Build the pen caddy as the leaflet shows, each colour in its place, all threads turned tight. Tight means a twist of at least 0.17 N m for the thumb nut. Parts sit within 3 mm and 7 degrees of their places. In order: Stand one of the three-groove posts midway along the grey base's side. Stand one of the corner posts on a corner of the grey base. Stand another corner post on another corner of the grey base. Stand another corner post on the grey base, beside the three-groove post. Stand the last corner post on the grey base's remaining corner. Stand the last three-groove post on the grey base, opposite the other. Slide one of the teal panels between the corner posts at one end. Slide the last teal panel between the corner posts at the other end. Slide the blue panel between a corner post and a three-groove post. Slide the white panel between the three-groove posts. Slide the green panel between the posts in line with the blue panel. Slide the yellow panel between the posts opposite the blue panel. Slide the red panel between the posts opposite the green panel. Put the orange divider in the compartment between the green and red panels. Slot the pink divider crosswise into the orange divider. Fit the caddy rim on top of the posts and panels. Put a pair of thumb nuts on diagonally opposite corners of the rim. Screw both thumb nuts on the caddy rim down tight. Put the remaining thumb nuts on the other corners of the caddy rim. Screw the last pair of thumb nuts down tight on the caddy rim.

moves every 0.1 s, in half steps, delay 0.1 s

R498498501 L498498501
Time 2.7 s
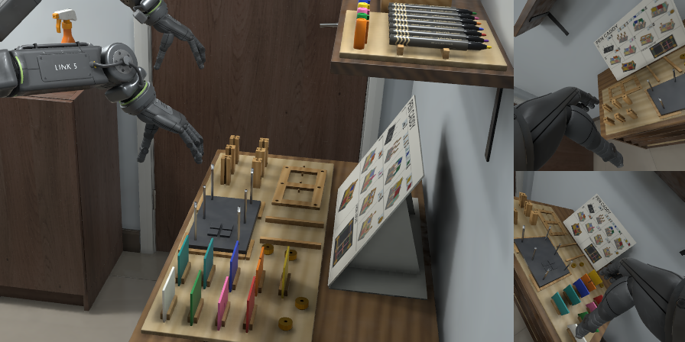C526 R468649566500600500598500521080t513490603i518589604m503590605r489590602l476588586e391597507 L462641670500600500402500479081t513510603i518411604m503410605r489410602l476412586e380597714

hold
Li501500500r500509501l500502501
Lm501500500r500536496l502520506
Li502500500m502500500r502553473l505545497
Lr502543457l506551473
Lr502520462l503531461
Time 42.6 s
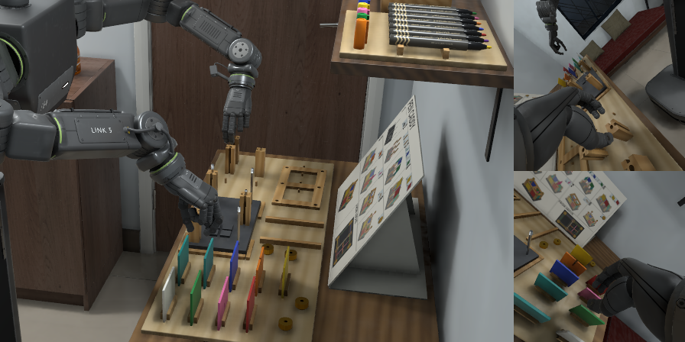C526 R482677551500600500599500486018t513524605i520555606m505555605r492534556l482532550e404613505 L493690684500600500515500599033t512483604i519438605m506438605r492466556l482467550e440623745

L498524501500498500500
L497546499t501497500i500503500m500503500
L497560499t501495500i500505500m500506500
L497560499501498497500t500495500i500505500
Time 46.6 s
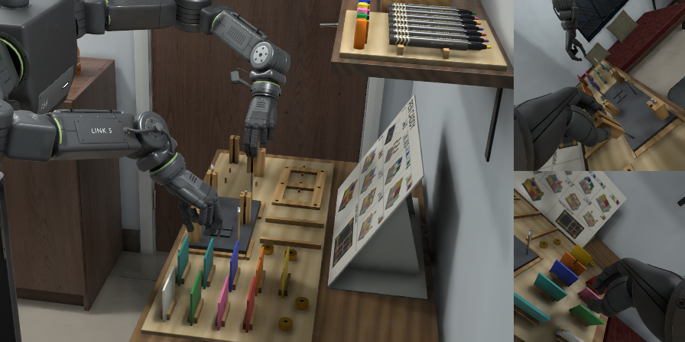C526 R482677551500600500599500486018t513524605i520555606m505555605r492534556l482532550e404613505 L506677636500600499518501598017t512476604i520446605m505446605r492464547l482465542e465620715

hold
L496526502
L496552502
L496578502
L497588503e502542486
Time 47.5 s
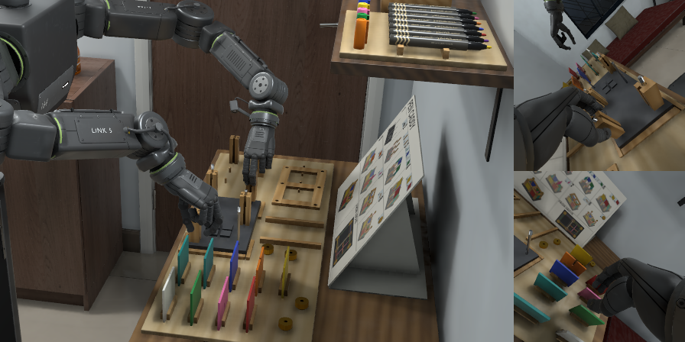C526 R482677551500600500599500486018t513524605i520555606m505555605r492534556l482532550e404612505 L506696637499600499517501599017t513476604i520446605m505446605r492464547l482465542e466629712

Lt500501500i500499500
Lt500502500i500498500m500498500
Lt500502500i500497500m500497500
Lt500505500i500494500m500494500r500501501l500500501
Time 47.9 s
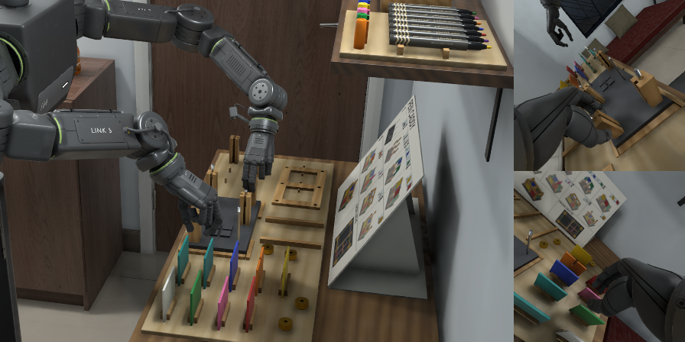C526 R482677551500600500599500486018t513524605i520555606m505555605r492534556l482532550e404612505 L506698637499600499517501599022t513479604i520444605m505444605r492464547l482465542e466631711

Lt500504500r500502503l501502502
Lr500501505l500501503
Ll501502503
L496482502r500500502l500501504
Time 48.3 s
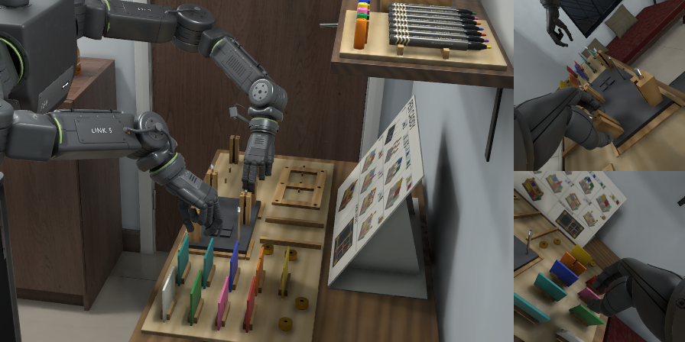C526 R482677551500600500599500486018t513524605i520555606m505555605r492534556l482532550e404612505 L506698637499600499517501599031t512483604i520439605m505439605r492466551l482466545e466631711

L496454502r500500502
L499422512m500499500l500500503
L502398530r500500502e494444529
L505406564r500500502
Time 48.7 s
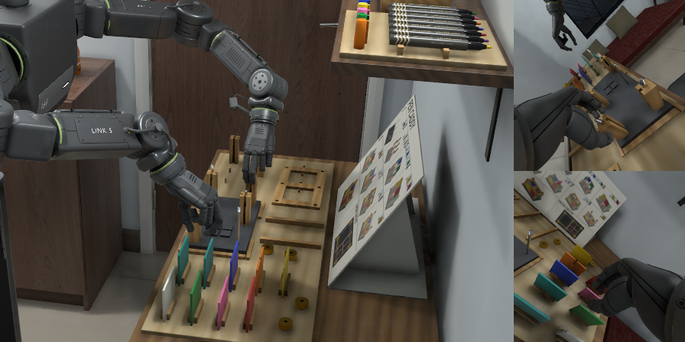C526 R482677551500600500599500486018t513524605i520555606m505555605r492534556l482532550e404612505 L506691637500600499517501599032t512483604i520439605m505438605r492466553l482467549e465628713

L509440603500498500500
L513476635
L516498653e456502568
L516510657500498500500
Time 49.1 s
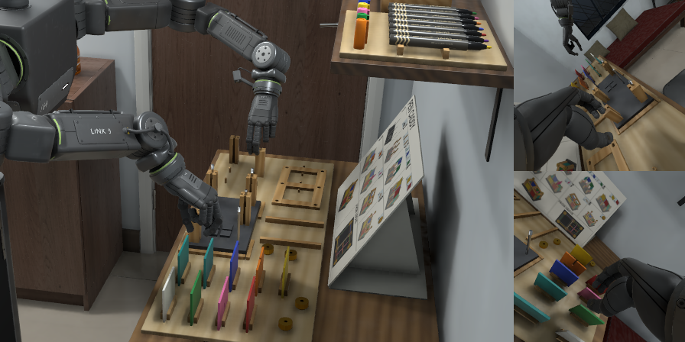C526 R482677551500600500599500486018t513524605i520555606m505555605r492534556l482532550e404613505 L508681654500600499516501599032t512483604i520439605m505438605r492466555l482467550e461623723

L517518655502498499500
L513532630
L508546591
L503548549
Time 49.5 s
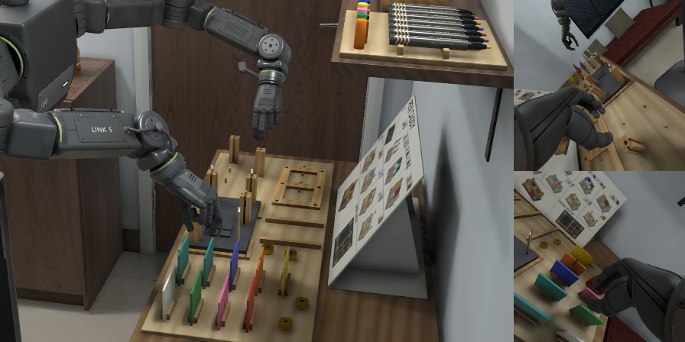C526 R482677551500600500599500486018t513524605i520555606m505555605r492534556l482532550e405612505 L511685677500600499515501599032t512483604i520439605m505438605r492466555l482467550e453624733

L501534522
hold
hold
hold
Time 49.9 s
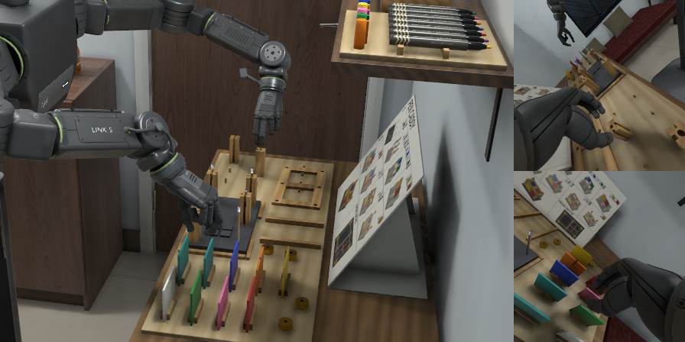C526 R482677551500600500599500486018t513524605i520555606m505555605r492534556l482532550e405612505 L511690682500600500515500599032t512483604i520439605m505438605r492466555l482467550e452627733

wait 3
L497498499
L497496497
hold
L497498499
hold
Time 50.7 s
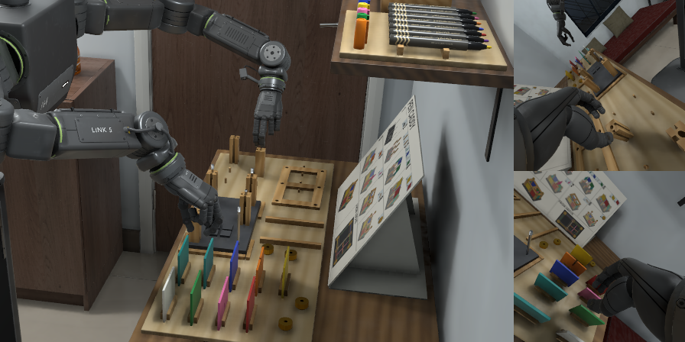C526 R482677551500600500599500486018t513524605i520555606m505555605r492534556l482532550e405612505 L511690681500600500515500599032t512483604i520439605m505438605r492466555l482467550e452627733

hold
L498522501
L498546501t500497500i500502500m500503500e509516487
L498562501t500495500i500505500m500505500
L498564501m500505500
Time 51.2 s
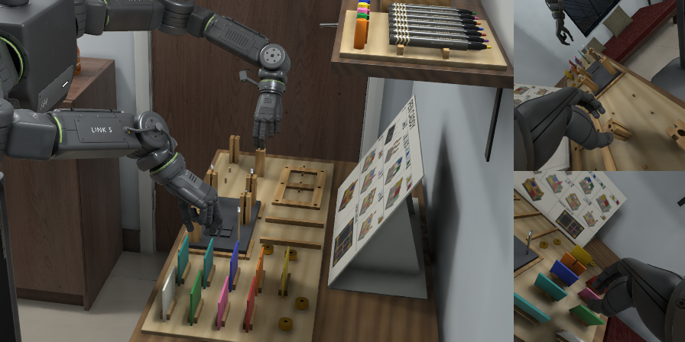C526 R482677551500600500599500486018t513524605i520555606m505555605r492534556l482532550e405612505 L511693681500600500515500599031t512482604i520439605m505438605r492466555l482467550e453628733

L498546501t500496500i500505500m500506500
L498524501500500500500t500496500i500505500m500505500
Lt500496500
Lt500496499i499501500m500502499
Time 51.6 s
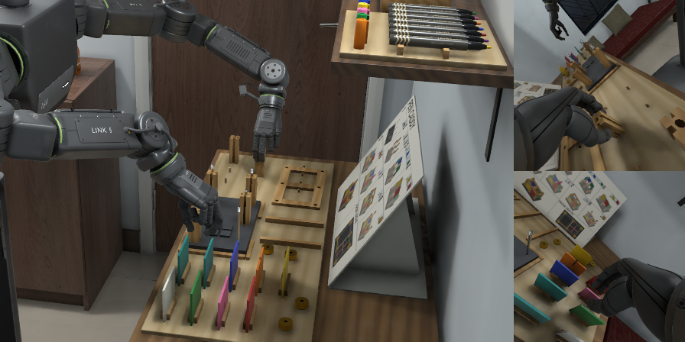C526 R482677551500600500599500486018t513524605i520555606m505555605r492534556l482532550e404612505 L511701681500600500515500599020t513478604i520445605m505445606r492466555l482467550e454632731

Lt501487496i499504498m500506497r500500498l500499499
Lt502480493i499508497m499509496l501500498
Lm499509496r500500498l501500498
L497494499t502481493i499509497m499510496r500500498l501500498
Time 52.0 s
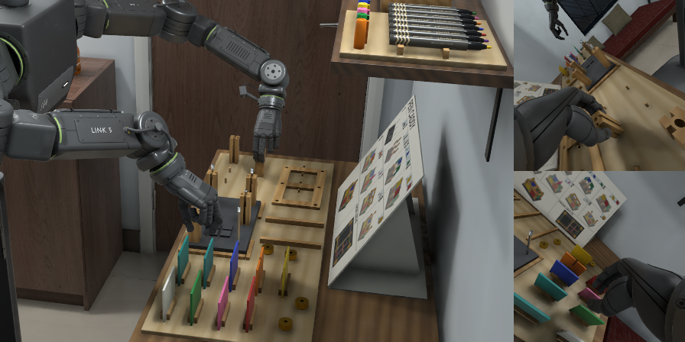C526 R482677551500600500599500486018t513524605i520555606m505555605r492534556l482532550e404612505 L511702681500600500515500599017t513475604i520446605m506446605r492466554l482467549e454632731

L497468499r500500498l501500498
L498436501r500500498
L498396501r500500498l500500498e494454516
L496370495e491442519
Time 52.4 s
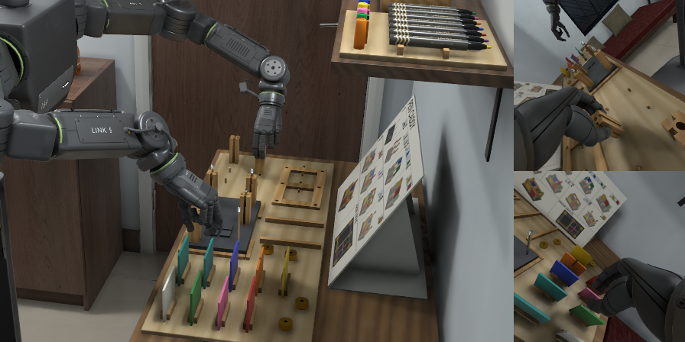C526 R482677551500600500599500486018t513524605i520555606m505555605r492534556l482532550e404612505 L511698681500600500515500599016t513475604i520446605m505446605r492466551l483467546e453630732

Re503498501 L493364470t501482494r500500498l500500498e499442507
L487376438e510454493
L485412399e525466473
L480452369t501483494m500509496r500499498l500499499e537478455
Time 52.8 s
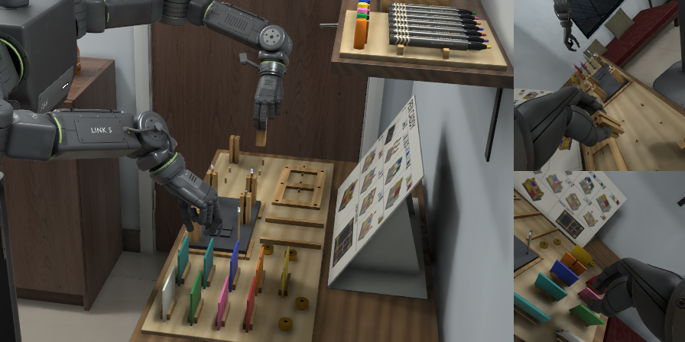C526 R482677551500600500599500486018t513524605i520555606m505555605r492534556l482532550e404612505 L511677677500600500515500599016t513475604i520446605m505446605r492466549l482467544e452621734

L478480350498498501500e545486440
L477494342e549492429
L476496340t501484495i499507498r499499499l500499500e550492420
L474498341e551494409
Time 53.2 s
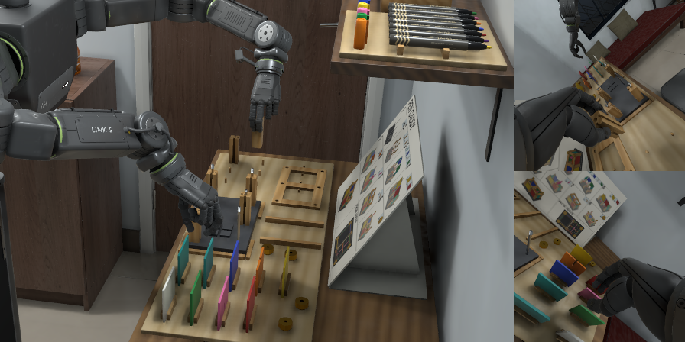C526 R482677551500600500599500486018t513524605i520555606m505555605r492534556l482532550e405612505 L508671655500600500515500599016t512475604i520446605m505446605r492465547l482466543e459618726

L474500341e548494402
L474500341e545496392
L476500340e538498386
L476500340e532500378
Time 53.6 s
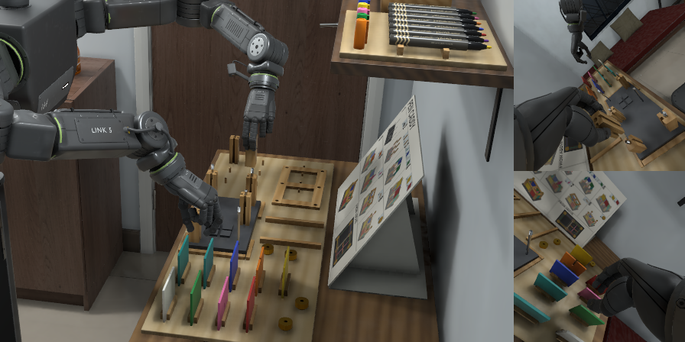C526 R482677551500600500599500486018t513524605i520555606m505555605r492534556l482532550e404612505 L505671629499600500514500599017t512475604i520446605m505446605r491464547l482465543e467616710

L476500344497498499500t502483494i499508498e527504371
L477502352e517506374
L479510382e509510395
L484516417e504516421
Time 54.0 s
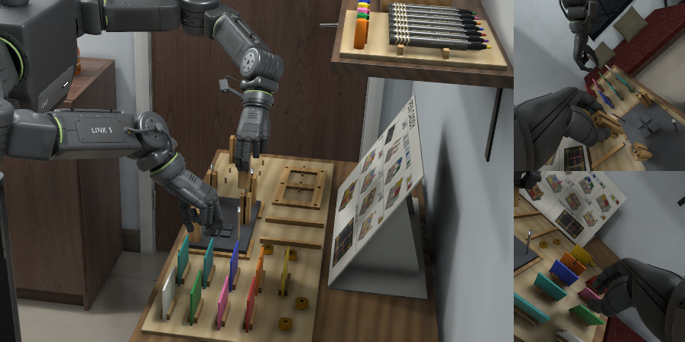C526 R482677551500600500599500486018t513524605i520555606m505555605r492534556l482532550e405612505 L501671603499600500514500599016t512475604i520446605m505446605r491464547l482465543e472616690

L491516456e501512453
L496510482
hold
hold
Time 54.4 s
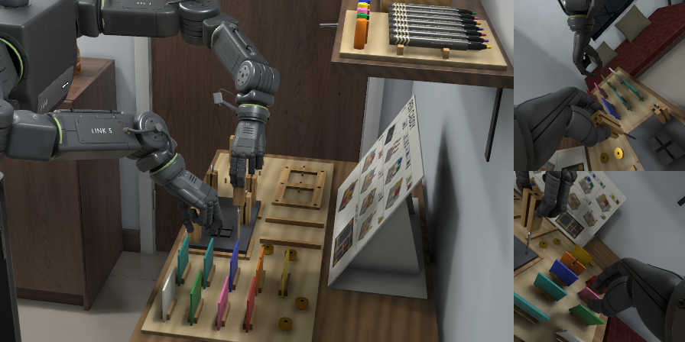C526 R482677551500600500599500486018t513524605i520555606m505555605r492534556l482532550e405612505 L500673592499600500514500599016t513475604i520446605m505446605r491464547l482465543e472617681

hold
hold
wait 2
L498498505
hold
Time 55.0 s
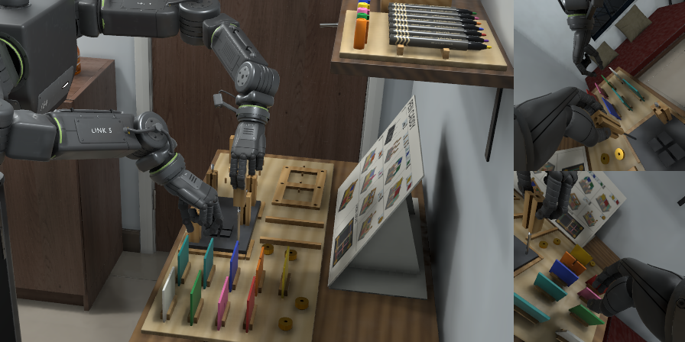C526 R482677551500600500599500486018t513524605i520555606m505555605r492534556l482532550e405612505 L500674592500600499514501599016t513475604i520446605m505446605r491464547l482465543e472617680

L498498505
hold
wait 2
L497502503
L499504503499498503500
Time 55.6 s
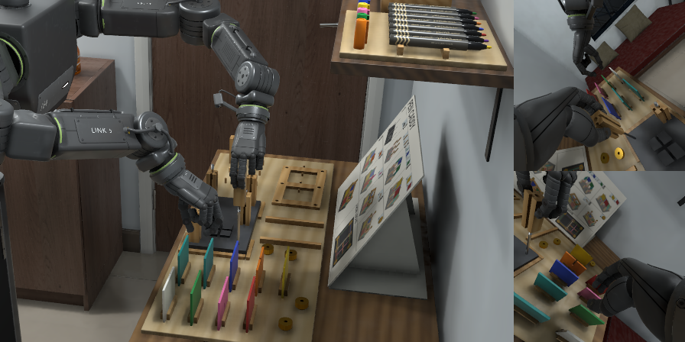C526 R482677551500600500599500486018t513524605i520555606m505555605r492534556l482532550e405612505 L500674592500600499514501599016t513475604i520446605m505446605r491464547l482465543e472617681

L499508503
L499510503499498503500
L497512503
L497514503
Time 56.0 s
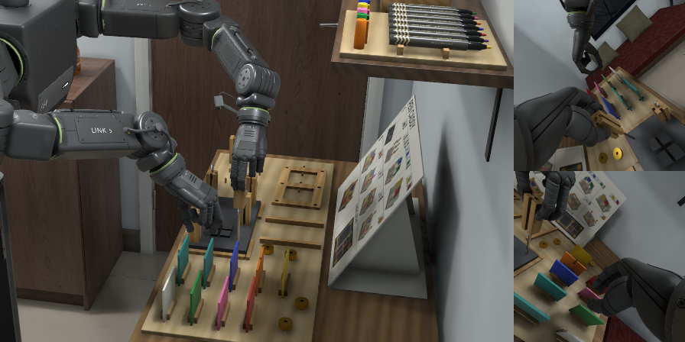C526 R482677551500600500599500486018t513524605i520555606m505555605r492534556l482532550e405612505 L500675592498600499513501599016t513475604i520446605m505446605r491464547l482465543e473619681

L497512503
hold
hold
hold
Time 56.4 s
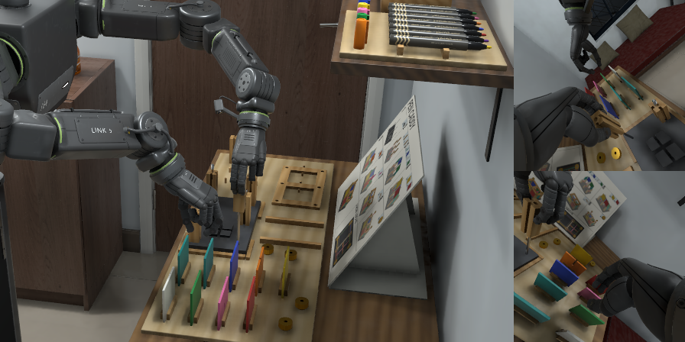C526 R482677551500600500599500486018t513524605i520555606m505555605r492534556l482532550e405612505 L500677592498600499512501599016t513475604i520446605m505446605r491464547l482465543e472620681

hold
L496524502
L496552502
L496578502
L499588503e493550485
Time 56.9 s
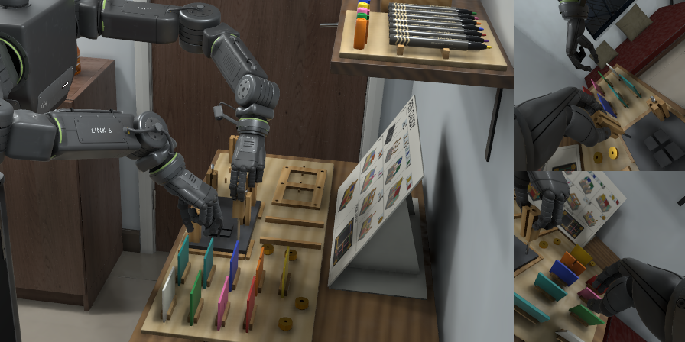C526 R482677551500600500599500486018t513524605i520555606m505555605r492534556l482532550e405612505 L500682592498600499513501599016t513475604i520446605m505446605r491464547l482465543e472622680

L499586503499498498500
L496574502t501487496i499506498m500506498
L496552502t500496499i500502499m500502499
Lt500501500i500499500m500499500
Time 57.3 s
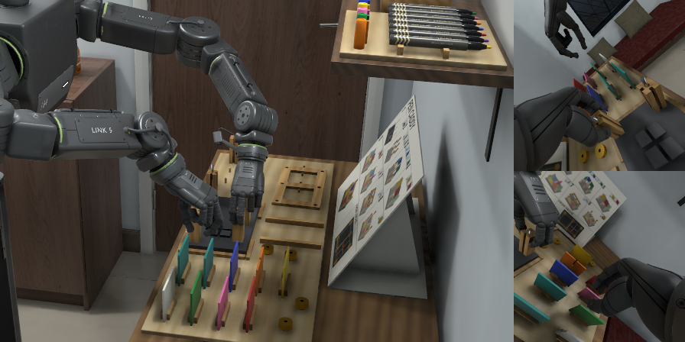C526 R482677551500600500599500486018t513524605i520555606m505555605r492534556l482532550e405612505 L500696592498600499512501599017t513475604i520446605m506446605r491464547l482465543e472630678

Lt500501500i500499500
Lt500501500i500498500m500498500
Lt500502500i500497500m500498500
L499500503t500505500i500495500m500495500r500501501l500500501
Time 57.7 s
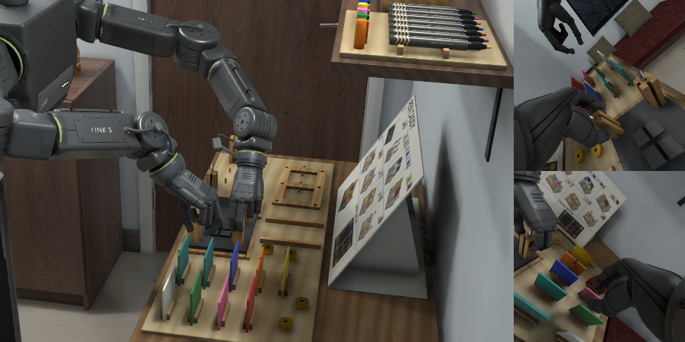C526 R482677551500600500599500486018t513524605i520555606m505555605r492534556l482532550e405612505 L500698592499600499512501599021t512478604i520444605m506444605r491464547l482465543e471632678

Lt500505500i500495500r501502503l500501503
Lr500501505
L496482502l501501504
L496456502r500500502l501501503
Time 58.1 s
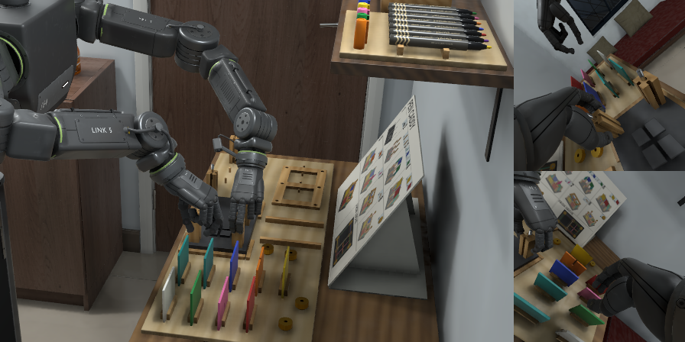C526 R482677551500600500599500486018t513524605i520555606m505555605r492534556l482532550e405612505 L500698592499600499512501599030t512482604i520439605m506439605r492466551l482466546e471632678

L496424511m500499500r500500502l501501503
L497398528e508438538
L496404559r500500502e506440566
L494436599r500500502l500500501e499454595
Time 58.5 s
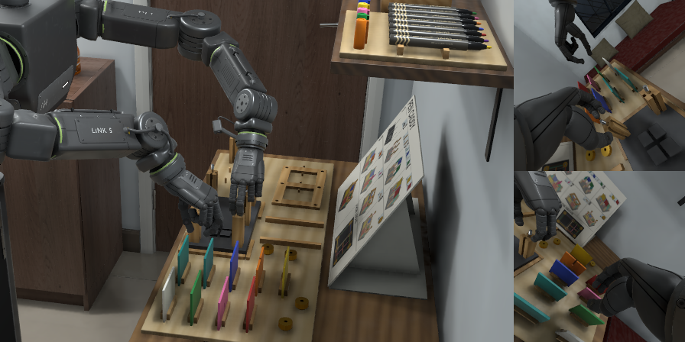C526 R482677551500600500599500486018t513524605i520555606m505555605r492534556l482532550e405612505 L500686594499600499512502599031t512483604i520439605m506438605r492466553l482467549e472626681

L492470633e488474619
L492490651501502502500
L490500658
L489502661e456504630
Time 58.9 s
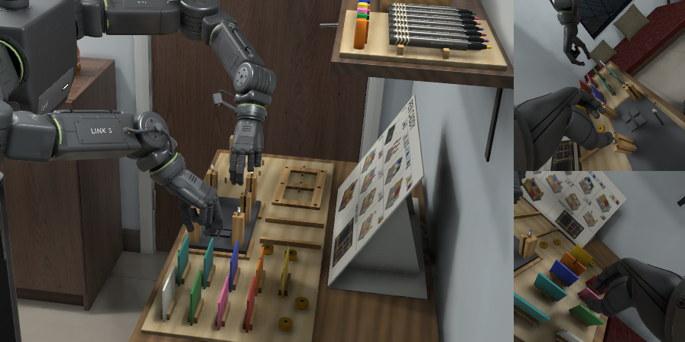C526 R482677551500600500599500486018t513524605i520555606m505555605r492534556l482532550e404613505 L499680614499600498512502599031t512483604i520439605m506438605r492466555l482467550e471620699

L489504661e450502622
L489504659502502499500
L490506658
L490504658
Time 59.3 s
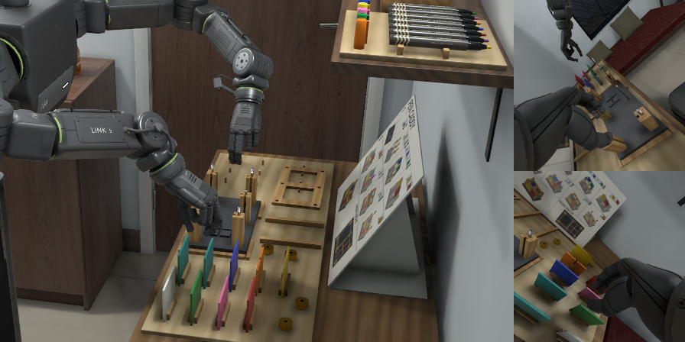C526 R482677551500600500599500486018t513524605i520555606m505555605r492534556l482532550e404612505 L498681640500600499513501599031t512483604i520439605m506438605r492466555l482467550e463620720

L491504660e426504593
L489504661e427502581
L491506660503502501500e426498573
L490506658
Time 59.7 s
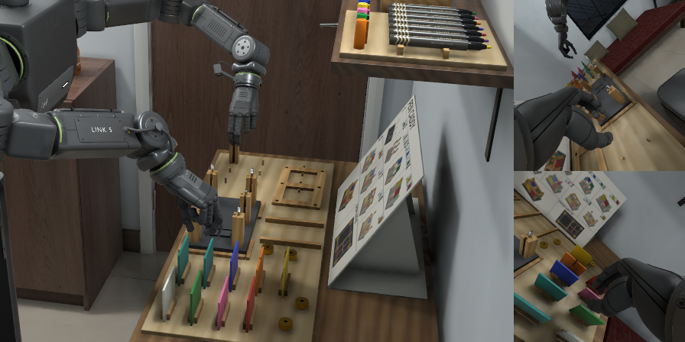C526 R482677551500600500599500486018t513524605i520555606m505555605r492534556l482532550e405612505 L496681666500600499513501599031t512483604i520439605m506438605r492466555l482467550e451621736

L491508655
L491516654
L491530629
L493546591502502499500
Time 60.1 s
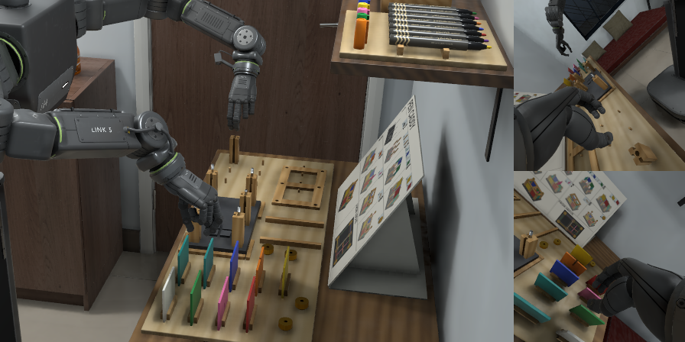C526 R482677551500600500599500486018t513524605i520555606m505555605r492534556l482532550e405612505 L495683690500600499514501599031t512483604i520439605m506438605r492466555l482467550e439622746

L494546551
L496532521
hold
hold
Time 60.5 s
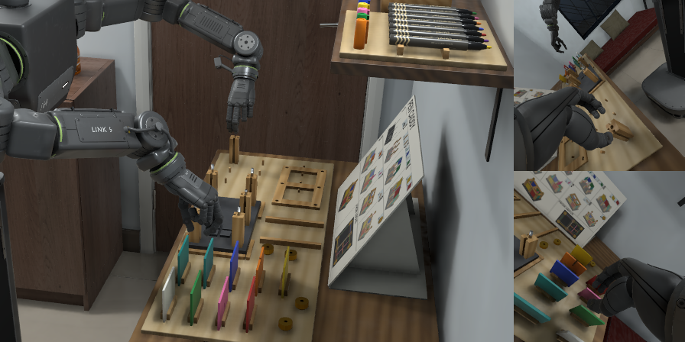C526 R482677551500600500599500486018t513524605i520555606m505555605r492534556l482532550e405612505 L495690699500600500514500599031t512483604i520439605m506438605r492466555l482467550e435624748

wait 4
L499498498
L498498496
hold
hold
